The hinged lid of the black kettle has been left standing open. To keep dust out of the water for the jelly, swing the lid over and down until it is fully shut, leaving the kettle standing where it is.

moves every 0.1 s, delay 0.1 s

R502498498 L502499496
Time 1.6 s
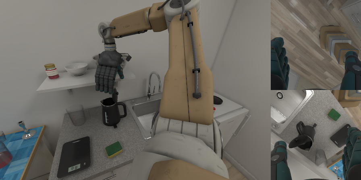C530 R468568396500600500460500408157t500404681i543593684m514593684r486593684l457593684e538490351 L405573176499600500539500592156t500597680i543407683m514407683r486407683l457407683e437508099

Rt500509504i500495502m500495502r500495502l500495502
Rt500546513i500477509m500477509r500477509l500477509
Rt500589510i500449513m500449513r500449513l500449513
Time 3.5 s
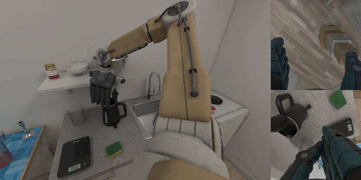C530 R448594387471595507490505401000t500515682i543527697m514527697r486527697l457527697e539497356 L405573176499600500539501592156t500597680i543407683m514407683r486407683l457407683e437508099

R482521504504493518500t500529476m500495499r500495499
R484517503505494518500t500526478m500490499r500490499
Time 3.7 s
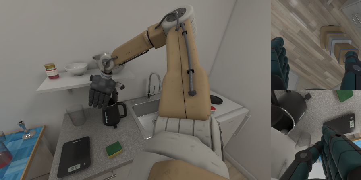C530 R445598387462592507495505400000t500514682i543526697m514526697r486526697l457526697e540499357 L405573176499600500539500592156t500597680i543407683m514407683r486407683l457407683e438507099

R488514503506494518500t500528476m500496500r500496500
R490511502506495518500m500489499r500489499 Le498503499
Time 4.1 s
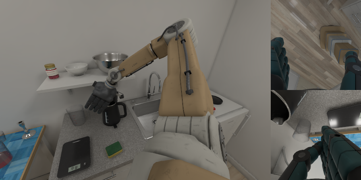C530 R437606389437577510501513401000t500514680i543525697m514525697r486525697l457525697e544508360 L405573176499600500539500592156t500597680i543407683m514407683r486407683l457407683e437508099

R500500499504498508500t500529477m500489498r500489498e504507502
R501500496503498508500e501504501
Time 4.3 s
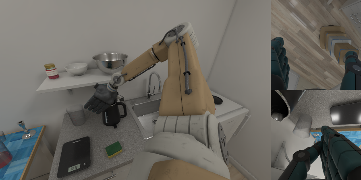C530 R436607390432573511502516401000t500513680i543525697m514525697r486525697l457525697e545510361 L405573176499600500539500592156t500597680i543407683m514407683r486407683l457407683e437508099

R502499498503498508500m500495499r500495499e505507502
R505501500505499510500
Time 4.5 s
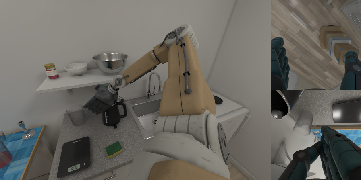C530 R436608390428569512502519402000t500513680i543524697m514525697r486525697l457524697e546511361 L405573176499600500539500592156t500597680i543407683m514407683r486407683l457407683e437508099

R506502500507498513500m500496500r500496500e531540503
R509502501508499512500m500489499r500489499e528536501 Le499503499
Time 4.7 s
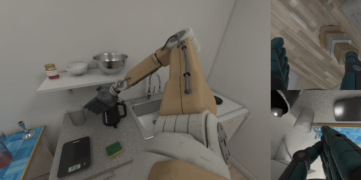C530 R436608390424563514501523403000t500514680i543525697m514525697r486525697l457525697e549515362 L405573176499600500539500592156t500597680i543407683m514407683r486407683l457407683e438507099

R509500499507500510500e516520499
R508498496505500509500m500492499r500492499e511512498
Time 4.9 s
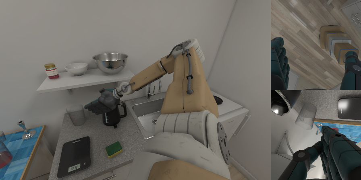C530 R437610391417553517499530405000t500514680i543525697m514525697r486525697l457525697e556525362 L405573176499600500539500592156t500597680i543407683m514407683r486407683l457407683e437508099

R508498495505500508500m500490498r500490498e512514498
R514498497507501510500e514513496
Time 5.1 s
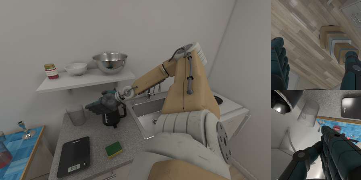C530 R438609390415549519498532405000t500514680i543525697m514525697r486525697l457525697e557526362 L405573176499600500539501592156t500597680i543407683m514407683r486407683l457407683e437508099

R522498498510503512500m500490499r500490499e520518494 Le499503499
R531499498512505513500m500496500r500496500e525520491
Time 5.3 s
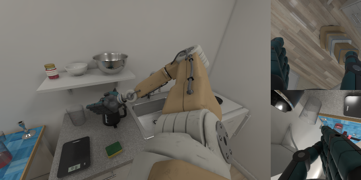C530 R440610390412542521495537407000t500514680i543525697m514525697r486525697l457525697e560528361 L405573176499600500539500592156t500597680i543407683m514407683r486407683l457407683e438507099

R536499500513506512500e529523488
R541499501513508510500m500492499r500492499e530522485
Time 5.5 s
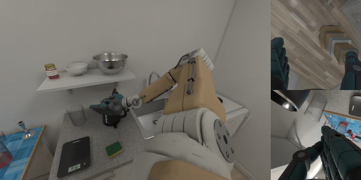C530 R446610390409531528488544411000t500514680i543525697m514526697r486526697l457525697e565532359 L405573176499600500539500592156t500597680i543407683m514407683r486407683l457407683e437508099

R545499503513509508500m500491499r500491499e532524483
R546499506514510507500e533524479 Le498502500
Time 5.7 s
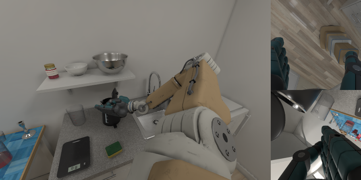C530 R455609391409521535480551417000t500514680i543526697m514526697r486526697l457526697e571535357 L405573176499600500539500592156t500597680i543407683m514407683r486407683l457407683e437507099

R545498511514511506500e532526477
R541496516514512505500m500490499r500490499
